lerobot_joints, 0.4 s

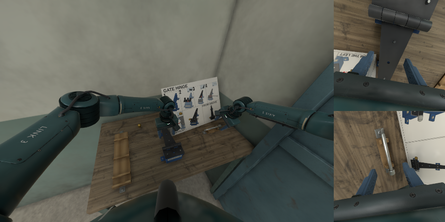R joints 80 50 -100 75 -96 52 -81, 593 -322 78, 32 10 -94, 89 31 34, 60. L joints 85 6 -108 66 -87 71 -101, 516 2 72, 0 -1 -100, -32 95 -1, 70. Torso joints 484. Base. Camera 115 0 573, 77 0 -64, 0 -100 0
{"right_j1.pos": 80.0, "right_j2.pos": 49.5, "right_j3.pos": -99.6, "right_j4.pos": 75.2, "right_j5.pos": -95.9, "right_j6.pos": 52.2, "right_j7.pos": -80.8, "right_grip.pos": 55, "left_j1.pos": 85.1, "left_j2.pos": 5.8, "left_j3.pos": -108.2, "left_j4.pos": 66.0, "left_j5.pos": -86.7, "left_j6.pos": 70.6, "left_j7.pos": -100.9, "left_grip.pos": 64, "t1.pos": 484.5, "forward.pos": 0.0, "left.pos": 0.0, "turn_left.pos": 0.0}

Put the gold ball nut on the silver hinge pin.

{"right_j1.pos": 79.9, "right_j2.pos": 49.5, "right_j3.pos": -99.6, "right_j4.pos": 75.1, "right_j5.pos": -95.8, "right_j6.pos": 52.2, "right_j7.pos": -80.9, "right_grip.pos": 55, "left_j1.pos": 89.1, "left_j2.pos": 14.1, "left_j3.pos": -106.7, "left_j4.pos": 71.1, "left_j5.pos": -85.4, "left_j6.pos": 73.1, "left_j7.pos": -104.9, "left_grip.pos": 64, "t1.pos": 484.4, "forward.pos": 0.0, "left.pos": 0.0, "turn_left.pos": 0.0}
